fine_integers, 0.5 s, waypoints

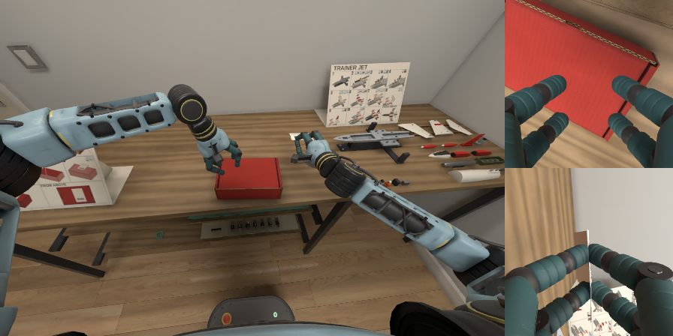R 576 -208 1000, 96 15 -22, 23 -4 97, 0, tips 19 -5 129, 19 4 130, -19 6 130, -19 -3 130. L 502 49 978, 9 -28 -96, -29 91 -29, 36, tips 19 26 131, 19 -26 131, -19 -26 131, -19 25 131. Base. Head -4 48. Camera 132 -6 1366, 66 -4 -75, -7 -100 0
57587,-20810,99968,13502,14584,12401,0,1854,-501,12894,1857,439,13003,-1857,640,12969,-1857,-305,12966,50193,4872,97778,-4780,30200,-4546,3578,1865,2606,13119,1857,-2592,13127,-1857,-2607,13146,-1857,2547,13110,0,0,0,-671,8389

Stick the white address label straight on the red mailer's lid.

52283,-8476,99371,13135,15467,12868,66,1855,2003,11193,1857,-3657,8905,-1857,-3359,9270,-1857,3665,9142,56137,8167,98841,5619,30939,-769,3563,1865,2620,13122,1857,-2622,13133,-1857,-2624,13155,-1857,2646,13154,-13,-6,-3,-755,8384
